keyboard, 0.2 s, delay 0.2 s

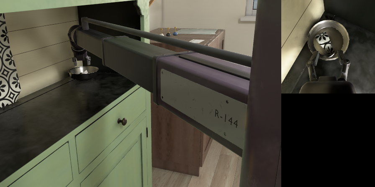R -282 315 1355, -9 78 62, 99 0 13, 48. Camera 402, -1 33 94, 100 3 0

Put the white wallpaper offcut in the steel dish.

> d14 f6 s31 k3 z16
